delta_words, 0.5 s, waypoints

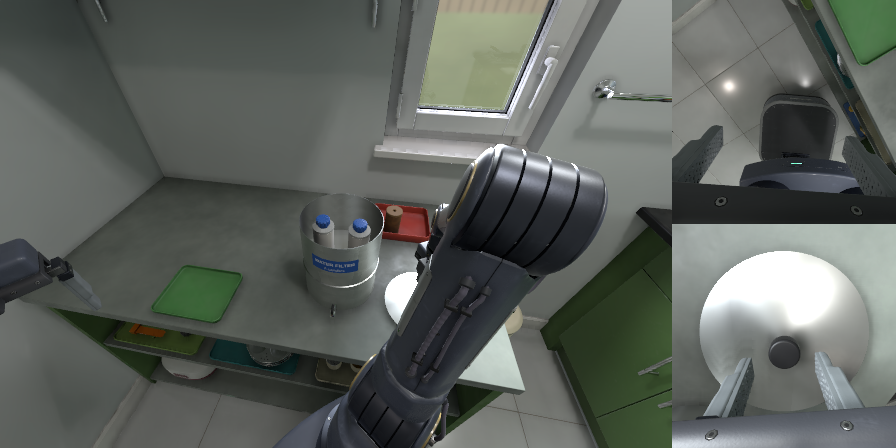R 237 577 395, 0 100 0, 33 0 -94, 56. L -400 341 170, 0 100 0, 74 0 68, 110. Base. Head -43 42. Camera 653, 0 67 74, 100 0 0

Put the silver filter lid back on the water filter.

R left 1 down 45 tipaway 0 L right 0 tipaway 0 B500500500
